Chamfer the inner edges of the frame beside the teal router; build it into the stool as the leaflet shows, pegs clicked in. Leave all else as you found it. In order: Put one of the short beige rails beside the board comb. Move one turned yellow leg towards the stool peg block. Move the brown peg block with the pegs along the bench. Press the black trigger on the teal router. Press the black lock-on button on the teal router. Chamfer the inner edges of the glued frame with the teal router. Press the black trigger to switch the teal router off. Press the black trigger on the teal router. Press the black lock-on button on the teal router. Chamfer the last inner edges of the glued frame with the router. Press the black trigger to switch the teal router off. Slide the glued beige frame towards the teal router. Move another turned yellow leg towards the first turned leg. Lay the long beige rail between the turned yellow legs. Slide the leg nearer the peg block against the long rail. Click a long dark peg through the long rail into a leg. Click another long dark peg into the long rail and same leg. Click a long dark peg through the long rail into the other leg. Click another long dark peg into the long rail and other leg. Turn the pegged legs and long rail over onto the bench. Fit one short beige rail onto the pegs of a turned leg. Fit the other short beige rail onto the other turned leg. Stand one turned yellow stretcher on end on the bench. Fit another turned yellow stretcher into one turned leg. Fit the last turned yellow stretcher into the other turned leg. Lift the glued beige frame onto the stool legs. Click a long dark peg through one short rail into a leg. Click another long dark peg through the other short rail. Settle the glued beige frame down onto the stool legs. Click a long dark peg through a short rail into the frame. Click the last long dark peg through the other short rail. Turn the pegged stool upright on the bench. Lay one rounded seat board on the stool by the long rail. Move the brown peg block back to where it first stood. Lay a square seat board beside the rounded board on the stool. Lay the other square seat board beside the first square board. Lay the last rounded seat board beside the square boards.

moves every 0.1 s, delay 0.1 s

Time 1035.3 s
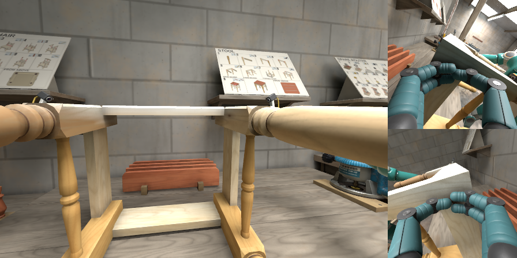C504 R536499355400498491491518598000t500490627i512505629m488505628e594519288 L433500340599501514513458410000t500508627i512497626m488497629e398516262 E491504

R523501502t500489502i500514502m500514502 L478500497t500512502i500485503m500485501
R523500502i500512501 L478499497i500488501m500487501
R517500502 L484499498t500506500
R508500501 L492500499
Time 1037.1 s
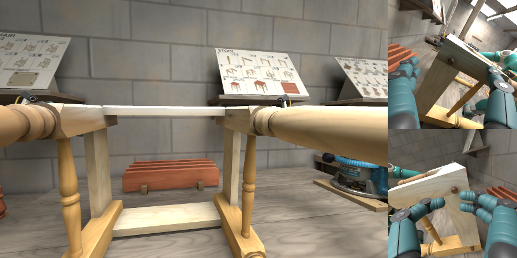C504 R545499356400498490490517598023t500479630i512519631m488519631e597516289 L424500339599501514513458410126t500574646i512428647m488429648e395512263 E491504

Rt500498502i500502502m500502502
Rt500487511i500513511m500514511
Rt500468517i500533517m500533517
Rt500457514i500542514m500542514
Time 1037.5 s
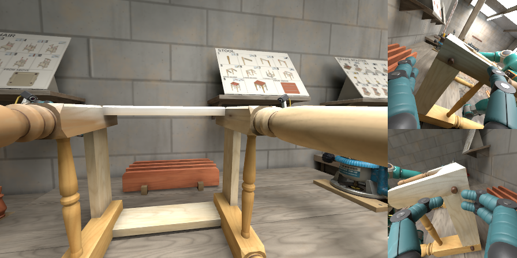C504 R545499356400498490490517598038t500472637i512527638m488527638e597516289 L424500339599501514513458410126t500576645i512426647m488426647e395512263 E491504

Rt500462506i500537506m500537506
Ri500521500m500521500
Rt500488498i500513498m500513498
hold
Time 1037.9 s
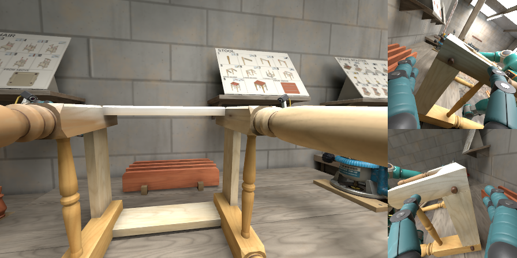C504 R545499356400498490490517598123t500429647i512568648m488569648e597516289 L424500339599501514513458410126t500576645i512426647m488426647e395512263 E491504

hold
R500509500503499496500t500508499i500492499m500492499 L501509501505501505500t500491501i500509500m500508500
R499519501506498492500t500512500i500489500m500488500 L502518502510502510500t500487501i500512500m500512500
R499527501509498488500t500511499i500489499m500490499 L503525503514503514500t500488500i500511499
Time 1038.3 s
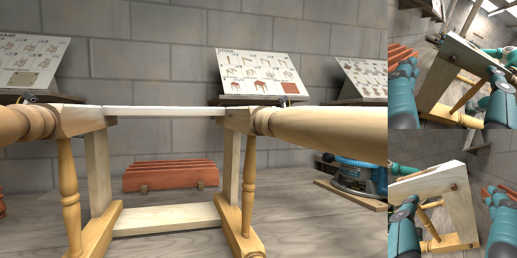C504 R545502356401503489490515598121t500430646i512568647m488568648e597516289 L424503339599505513514463408122t500571646i512431647m488431648e395511263 E491504

R499531501511498486500t500509499i500496499m500491499 L503529504516503517500t500491499i500509499m500509499
R499534501511498485500i500496500m500497500 L504532503517503519500t500494499i500504499m500503499
R499533501511498485500t500499500i500496500m500497500 L504532503517504518500i500503500m500503500
R499528500510498487500t500499500 L503527503515503515500t500501500m500502500
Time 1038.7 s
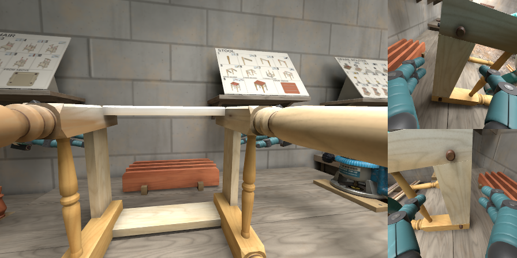C504 R544517356404526489489501599101t500441645i512560646m488559647e598514289 L426517341595528512515491402100t500559645i512442646m488441647e395510264 E491504

R499520500507499491500t500501500m500498500 L503519502511502511500t500499500
R500511500504500495500t500505501i500496501m500496501 L502511500506501507500t500499501i500504501m500504500
Rt500502500i500499500m500499500 Lt500499500i500501500m500501500
Rt500504500i500496500m500497500
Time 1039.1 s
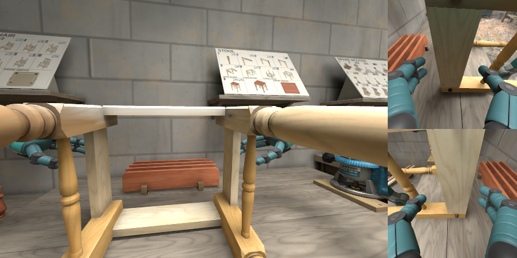C504 R544525356408538491488494599097t500442646i512556647m488556647e599515288 L427524341591539514512506401097t500558646i512444647m488444647e395512263 E491504

Rt500499500i500501500m500501500 Lm500499500
R498500501t500499500m500501500 L500500501i500499500
R492501502 L505504502
R485503503500501501500 L512508502499499500500
R481505502500501502500 L514510502499498500500
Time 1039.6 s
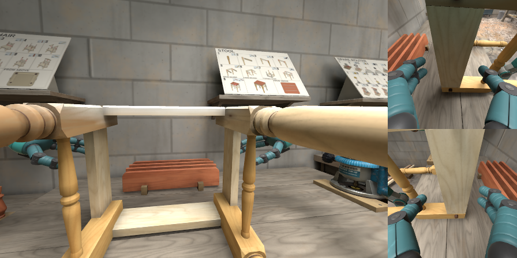C504 R543525357408538491488494599097t500442646i512556647m488556647e598515289 L427525342591539514512506401097t500558646i512443647m488444647e395513263 E491504

R480506501500501502500 L514508502
R482506500 L514507503
R486505499 L512505502
R489504499 L510504502
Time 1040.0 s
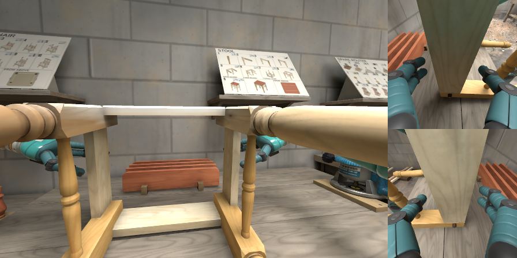C504 R534527357407536492489494599097t500442646i512557647m488556647e594518289 L434529343591539515514505401098t500558646i512443647m488444647e398516262 E491504

R491503499 L507503501
R495502499 L504501501
R499501500
L500500500
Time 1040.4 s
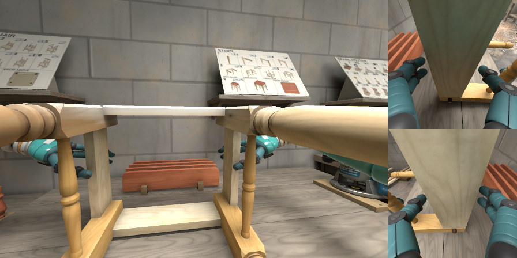C504 R531528357407536492489494599097t500442646i512557647m488556647e592520288 L437530343591539515514505401098t500558646i512443647m488444647e399518262 E491504

hold
Rt500505500i500497500m500497500 Lt500495500i500504500m500504500
Ri500496500 Li500505500
Rt500505500i500496500m500496500 Lt500495500i500505500m500504500
Ri500496500m500496500 Li500505500m500505500
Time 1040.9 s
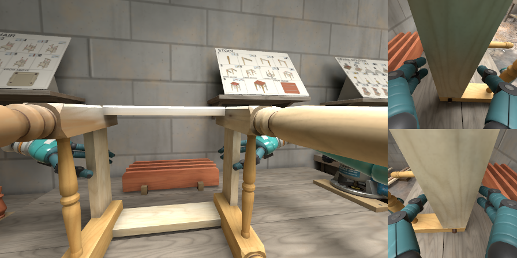C504 R531529357407536492489494599092t500446646i512555647m488555647e592520288 L437530343591539515514505401092t500555646i512446647m488446647e399518262 E491504

Ri500496500m500496500 Li500505500
Rt500501500i500496500m500496500 Lt500498500i500505500m500505500
Rt500502500i500496500m500496500 Lt500497500i500505500m500505500
Rt500503500i500496500m500496500 Lt500497500i500505500m500505500
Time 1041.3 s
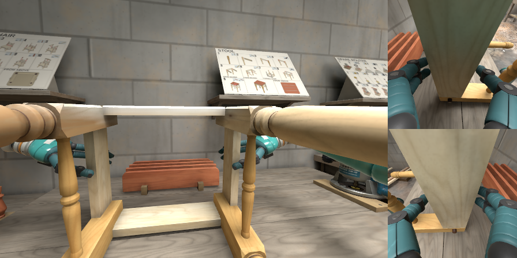C504 R531529357407536492489494599085t500448646i512550647m488550647e592520288 L437530343591539515514505401084t500552646i512451647m488451647e399518262 E491504

Rt500503500i500495500m500496500 Lt500496500i500505500m500505500
Rt500503500i500495500m500496500 Lt500496500i500505500m500505500
Rt500503500i500495500m500496500 Lt500496500i500505500m500505500
Rt500503500i500495500m500496500 Lt500497500i500505500m500505500
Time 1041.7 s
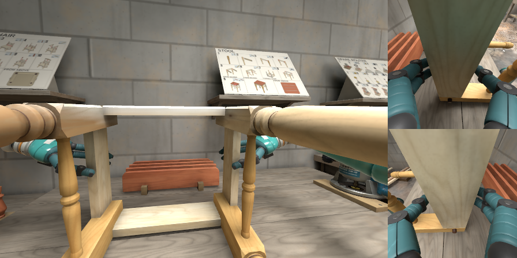C504 R531529357407536492489494599078t500451646i512545647m488546647e592520288 L437530343591539515514505401074t500548646i512457647m488457647e399518262 E491504

Rt500503500i500495500m500495500 Lt500497500i500505500m500505500
Rt500503500i500495500m500495500 Lt500496500i500505500m500505500
Rt500504500i500495500m500495500 Lt500499500i500501500m500501500
Rt500504500i500500499m500495500 Lt500487499i500509499m500509499
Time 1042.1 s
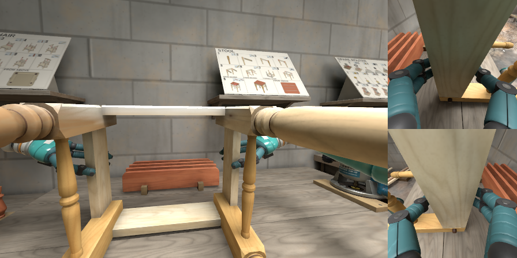C504 R531529357407536492489494599069t500454646i512540647m488541647e592520288 L437530343591539515514505401068t500545646i512461647m488460647e399518262 E491504

Rt500505499i500496499m500496499 Lt500475496i500518497m500518497
Rt500517498i500486498m500487498 Lt500466492i500525494m500526494
Rt500529494i500477496m500478496 Lt500468492i500525494
Rt500533493i500474495m500475495 Lt500467492i500528494m500528494
Rt500534491i500473494m500473494
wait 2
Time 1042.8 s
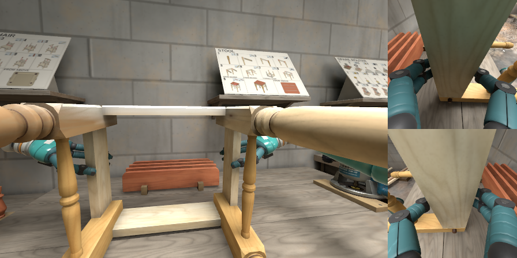C504 R531529357407536492489494599063t500458645i512537646m488538646e592520288 L437530343591539515514505401063t500542645i512462646m488462647e399518262 E491504

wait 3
R501499500
hold
hold
R501490498504500501500e507498498 L500491497504500500500e493501493
R501479496509500501500 L500481494509499500500
R501464495514499502500 L500467493514499501500
R501453495517499503500 L500456493518500502500
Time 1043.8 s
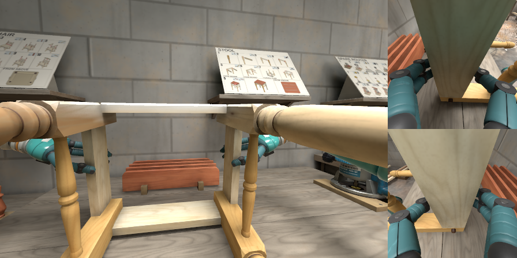C505 R531525356407536494489488599063t500458645i512537646m488538647e595519287 L437527342590539518515510402063t500543645i512462647m488462647e397519259 E491504

R502446495518500504500 L499450494519500502500
R502444495518500504500 L499446495519500501500
R502442495518500504500 L499444496519500501500
R502441494517500504500 L499442496518500502500
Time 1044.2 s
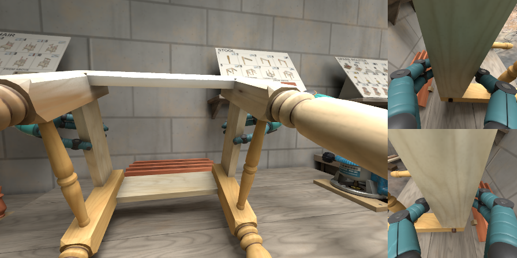C505 R531506354406535502489463592063t500457645i512536646m488537646e599517286 L438508339589536527514535407063t500544645i512463647m488463647e393518256 E491504

R502443495514500504500 L499445496516500501500t500465491i500524494m500524494
R502446496512500504500 L499447497514500501500
R502449497511500503500i500477494m500476494 L499451497512500501500
R502450497513500503500 L499450497514500500500
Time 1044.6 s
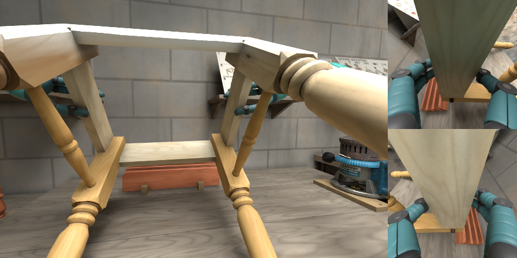C505 R531484351405530509490444582063t500455645i512534647m488536646e601512289 L438487338588533534512554417063t500546645i512465646m488465646e390512258 E491504

R502456495515500504500 L499456496515500501500
R502459494517500504500 L499460495518500501500
R502464493518500504500 L499465494519500501500
R502471492517499504500 L499472494518500502500
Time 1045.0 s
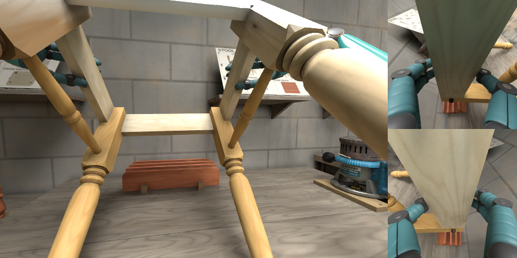C505 R531467350404525515491428569063t500455645i512534646m488536646e601506292 L438469337587527541510571431063t500545645i512465646m488465646e389507260 E491504

R502477492517499505500 L499478494518500502500
R502481492517500505500 L499483494518500501500
R502487492517500504500 L500488494518500501500
R502490493517499504500i500480495m500478496 L500491494518500501500
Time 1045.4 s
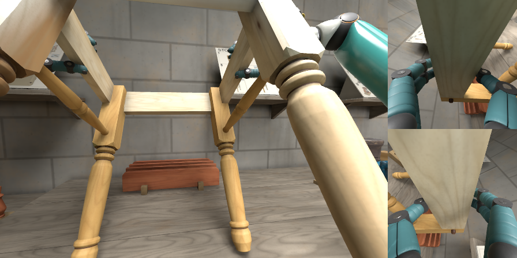C505 R532459347403517520495412547063t500455645i512533646m488535646e601508291 L438461335587518546507587452063t500546645i512465646m488465646e390508260 E491504

R502493493517499504500 L500494495517500501500
R501495493517499504500 L500495495517500501500
R501496494517499503500 L499495496518500502500
R501496496516499503500 L500496497517500502500
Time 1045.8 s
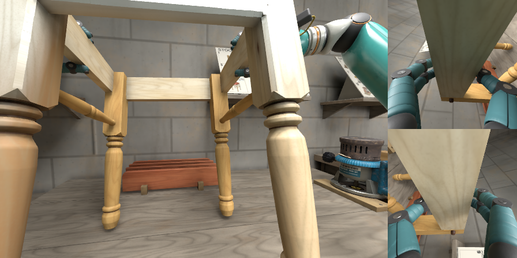C505 R532457345403507523498403522063t500454645i512533646m488535646e599514288 L438460333586508550504597477063t500546645i512466646m488466646e392514258 E491504

R500498497513499503500 L500497498514500501500
R501498497510499503500 L500498498510500500500
L500497498506500500500
hold
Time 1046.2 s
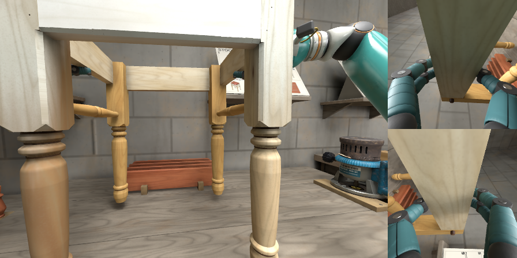C505 R532457344403499524501400502063t500454645i512533646m488534646e597518287 L438460333586500551502600498063t500547645i512466646m488466646e396519257 E491504

hold
R500497498
hold
hold
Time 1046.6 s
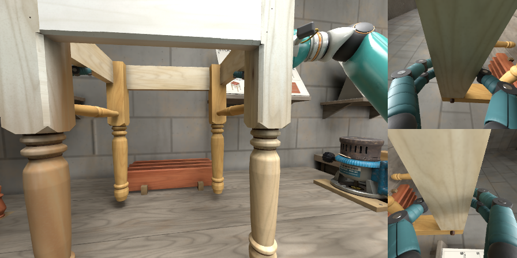C505 R532457344403499524501400501063t500454645i512533646m488534646e597518287 L438460333586500551501600498063t500547645i512466646m488466646e396519258 E491504

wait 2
B500499500
B500497500
B499495500
B499493500
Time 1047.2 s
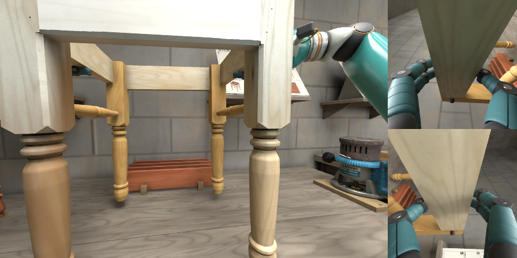C505 R532457344403499524501400501063t500454645i512533646m488534646e596518287 L438460333586500551501600498063t500547645i512466646m488466646e396519258 E491504

B499492500
B499491500
B499491500
B500491500
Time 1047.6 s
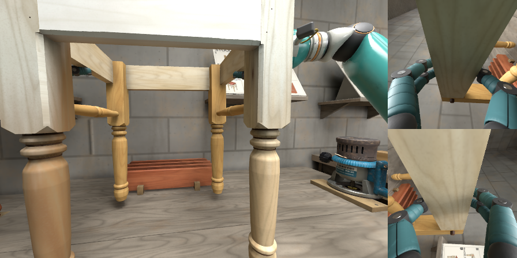C505 R532457344403499524501400501063t500454645i512533646m488534646e596518287 L438460333586500551501600498063t500547645i512466646m488466646e395519257 E491504

B500491500
B499492500
B499493500
B500495500
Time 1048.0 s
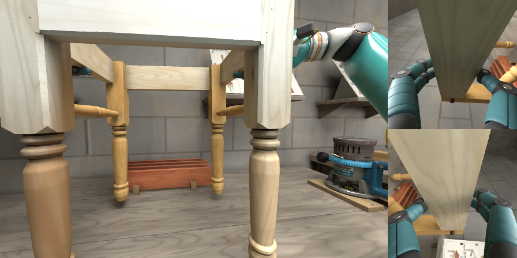C505 R532458344403499524501400501063t500454645i512533646m488534646e596518287 L438460333586500551501600498063t500547645i512466646m488466646e395519257 E491504

B500497500
hold
hold
hold
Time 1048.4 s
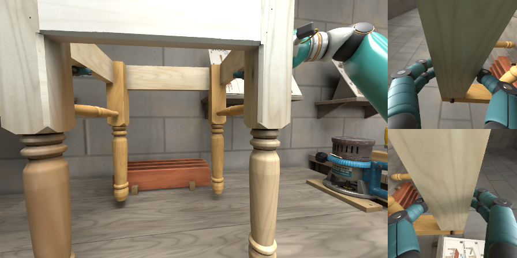C505 R532458344403499524501400501063t500454645i512533646m488534646e597518287 L438460333586500551501600498063t500547645i512466646m488466646e396519257 E491504

B500499500
B500498500
B500498500
B500498500
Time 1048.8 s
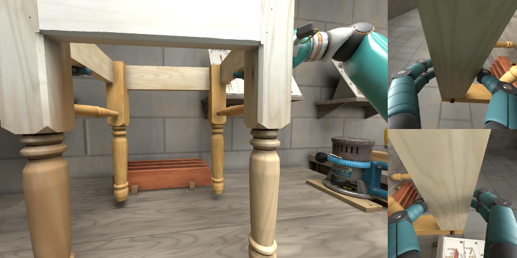C505 R532457344403499524501400501063t500454645i512533646m488534646e596518287 L438460333586500551501600498063t500547645i512466646m488466646e396519257 E491504

B499498500
B499497500
B500497500
B500497500
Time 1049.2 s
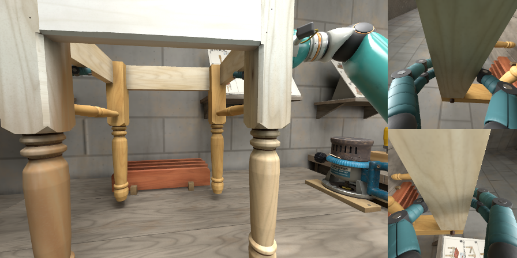C505 R532457344403499524501400501063t500454645i512533646m488534646e596518287 L438460333586500551501600498063t500547645i512466646m488466646e396519258 E491504

B500496500
B500496500
B500496500
B499496500
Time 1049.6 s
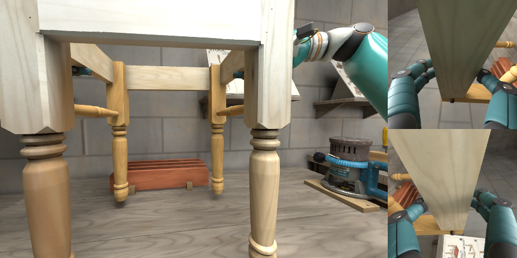C505 R532457344403499524501400501063t500454645i512533646m488534646e596518287 L438460333586500551501600498063t500547645i512466646m488466646e395519257 E491504

B499496500
B500495500
B500495500
B499495500
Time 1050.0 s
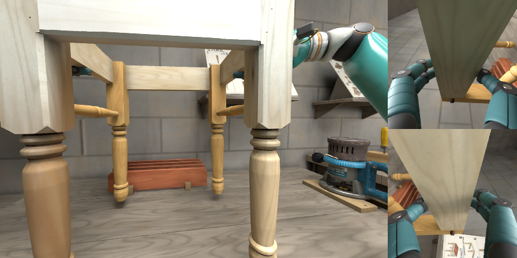C505 R532457344403499524501400501063t500454645i512533646m488534646e596518287 L438460333586500551501600498063t500547645i512466646m488466646e396519258 E491504

B499495500
B500495500
B500495500
B500495500
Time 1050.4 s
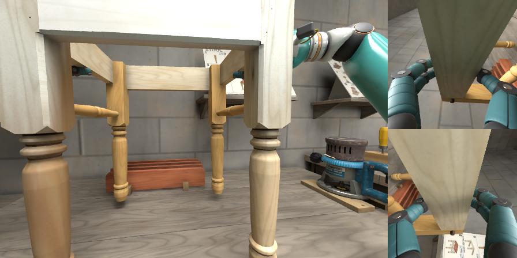C505 R532457344403499524501400501063t500454645i512533646m488534646e596518287 L438460333586500551501600498063t500547645i512466646m488466646e395519258 E491504

B499495501
L500496497 B499494501
B499494500
B500495499
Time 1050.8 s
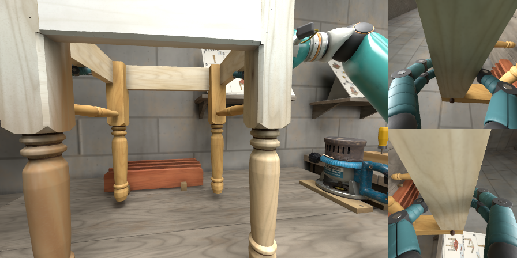C505 R532457344403499524501400501063t500454645i512533646m488534646e596518287 L438460333586500551501600498063t500547645i512466646m488466646e395519258 E491504

B500495500
B500495500
B499495500
B499495500
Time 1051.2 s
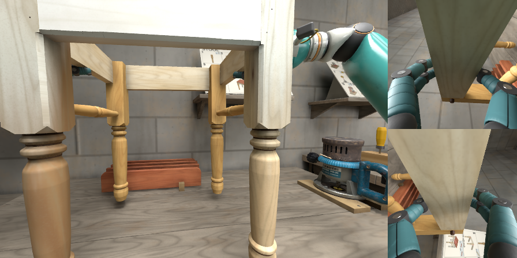C505 R532458344403499524501400501063t500454645i512533646m488534646e596518287 L438460333586500551501600498063t500547645i512466646m488466646e395519257 E491504

B500495500
B500496500
B500496500
B500496500
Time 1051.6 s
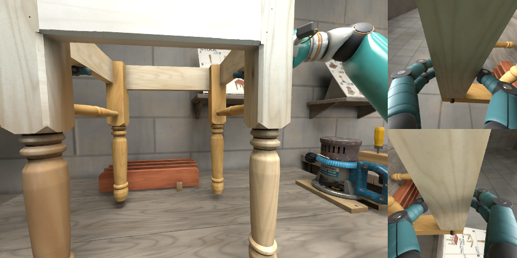C505 R532458344403499524501400502063t500454645i512533646m488534646e596518287 L438460333586500551501600498063t500547645i512466646m488466646e395519257 E491504

B499496500
B499497500
B500497500
B500497500
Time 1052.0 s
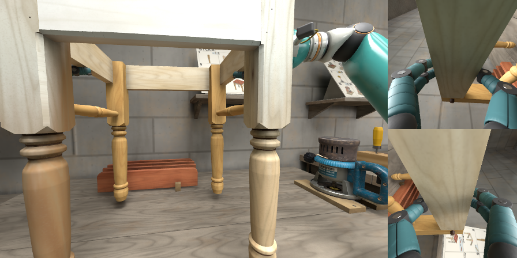C505 R532457344403499524501400501063t500454645i512533646m488534646e596518287 L438460333586500551501600498063t500547645i512466646m488466646e395519258 E491504

B500497500
hold
B500498500
hold
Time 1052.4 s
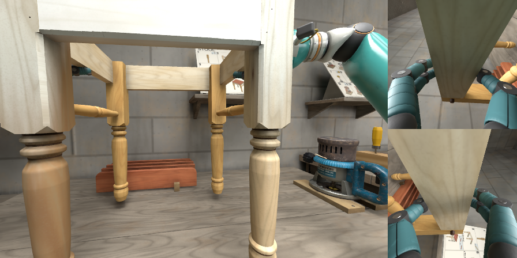C505 R532457344403499524501400501063t500454645i512533646m488534646e596518287 L438460333586500551501600498063t500547645i512466646m488466646e395519257 E491504

B500499500
hold
B500499500
hold
B499498500
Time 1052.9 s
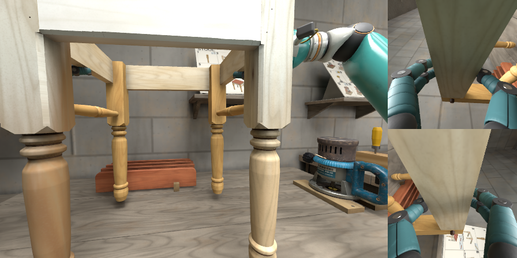C505 R532457344403499524501400501063t500454645i512533646m488534646e597518287 L438460333586500551501600498063t500547645i512466646m488466646e396519257 E491504

B499497500
B500495500
B500493500
Ri500480494m500480496 B499492500
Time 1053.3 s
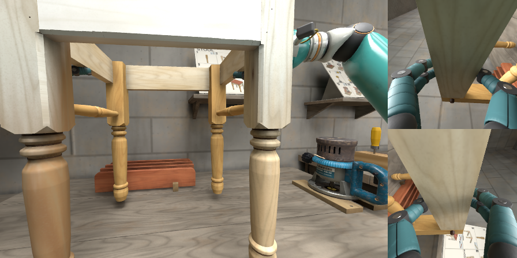C505 R532457344403499524501400501063t500454645i512533646m488534646e597518287 L438460333586500551501600498063t500547645i512466646m488466646e396519258 E491504

B499491500
B499491500
B499491501
B499491501
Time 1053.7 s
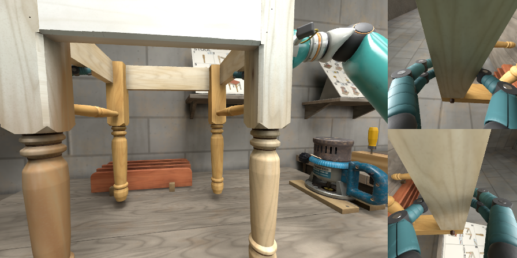C505 R532457344403499524501400501063t500454645i512533646m488534646e597518287 L438460333586500551501600498063t500547645i512466646m488466646e396519258 E491504

B500492500
B500493499
B499494500
B499496500
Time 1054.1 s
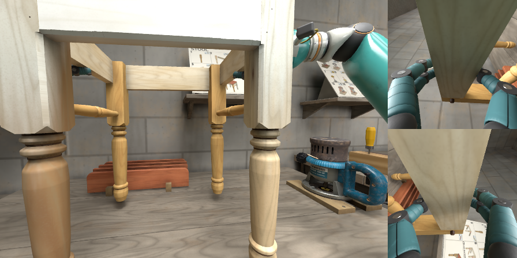C505 R532457344403499524501400501063t500454645i512533646m488534646e596518287 L438460333586500551501600498063t500547645i512466646m488466646e396519257 E491504

hold
hold
hold
B500499500
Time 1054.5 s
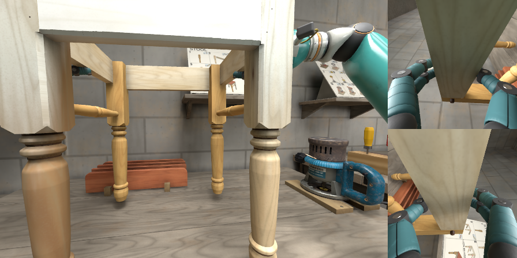C505 R532457344403499524501400501063t500454645i512533646m488534646e597518287 L438460333586500551501600498063t500547645i512466646m488466646e396519257 E491504

hold
B500498500
hold
B500498500
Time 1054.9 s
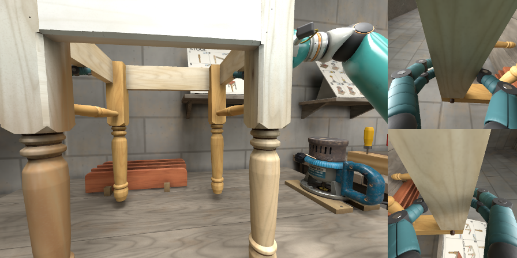C505 R532457344403499524501400501063t500454645i512533646m488534646e597518287 L438460333586500551501600498063t500547645i512466646m488466646e396519258 E491504

B500497500
B500497500
B500497500
B500496500
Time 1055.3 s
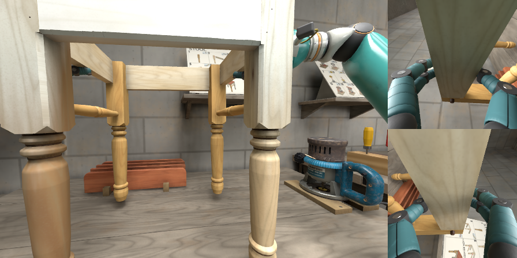C505 R532457344403499524501400501063t500454645i512533646m488534646e596518287 L438460333586500551501600498063t500547645i512466646m488466646e396519257 E491504

B499496500
B499496500
B500496500
B500496501
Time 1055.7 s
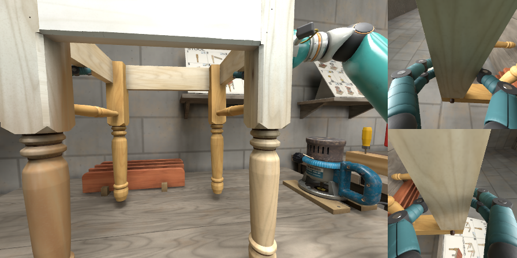C505 R532458344403499524501400501063t500454645i512533646m488534646e597518287 L438460333586500551501600498063t500547645i512466646m488466646e396519257 E491504

B500496501
B499495500
B499495499
B500495500
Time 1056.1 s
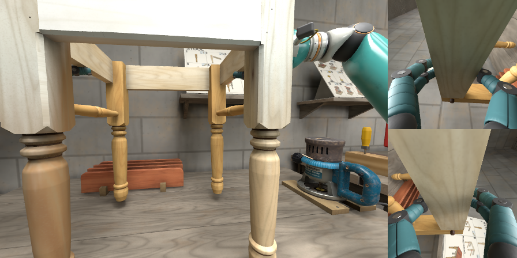C505 R532458344403499524501400501063t500454645i512533646m488534646e597518287 L438460333586500551501600498063t500547645i512466646m488466646e396519257 E491504

B500495500
B499495500
B499495500
B500494500
